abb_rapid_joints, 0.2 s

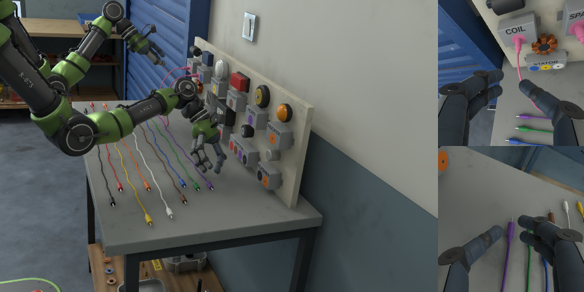R joints -23 28 77 -42 -84 158, 635 -178 49, -8 -82 -57, -90 -19 40, 19, tips 0 -19 146, 12 17 147, -12 18 147. L joints 29 21 117 41 -106 57, 630 432 201, 77 28 -57, 4 -92 -40, 20, tips 0 19 146, 12 -18 147, -12 -18 147. Torso joints 547. Base. Camera 229 -1190 580, 35 85 -39, 93 -34 9
T_ROB_R: MoveAbsJ [-22.6,28.0,76.6,-42.0,-84.4,158.4], vmax, fine, tool0;
T_ROB_R: g_MoveTo 19.5;
T_ROB_R: Set_thumb [0.0,-18.8,145.6];
T_ROB_R: Set_index [11.5,17.3,146.8];
T_ROB_R: Set_middle [-11.5,18.2,146.9];
T_ROB_L: MoveAbsJ [29.5,20.8,116.6,40.6,-105.6,56.8], vmax, fine, tool0;
T_ROB_L: g_MoveTo 19.7;
T_ROB_L: Set_thumb [0.0,19.1,145.6];
T_ROB_L: Set_index [11.5,-17.7,146.9];
T_ROB_L: Set_middle [-11.5,-17.9,146.9];
Set_torso [547.0];
Set_base [0.0,0.0,0.0];

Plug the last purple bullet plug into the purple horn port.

T_ROB_R: MoveAbsJ [-22.6,28.1,76.4,-42.0,-84.3,158.5], vmax, fine, tool0;
T_ROB_R: g_MoveTo 19.7;
T_ROB_R: Set_thumb [0.0,-18.1,145.7];
T_ROB_R: Set_index [11.5,17.0,146.5];
T_ROB_R: Set_middle [-11.5,18.6,147.1];
T_ROB_L: MoveAbsJ [21.9,14.7,120.7,22.9,-93.8,72.4], vmax, fine, tool0;
T_ROB_L: g_MoveTo 20.0;
T_ROB_L: Set_thumb [0.0,19.1,145.8];
T_ROB_L: Set_index [11.5,-17.2,146.8];
T_ROB_L: Set_middle [-11.5,-17.9,146.4];
